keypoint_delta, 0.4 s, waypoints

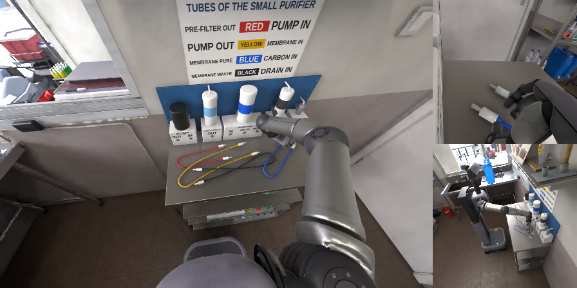R 344 586 472, 32 87 36, 76 -1 -65, 15, tips 14 20 90, 14 58 92, 6 37 63, -9 34 56. Base. Head -8 52. Camera 606, 0 79 61, 100 0 0

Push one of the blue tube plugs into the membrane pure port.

R509520509502500497496500503t500500500i500500500m500500500r500500501 B500500500 E500500
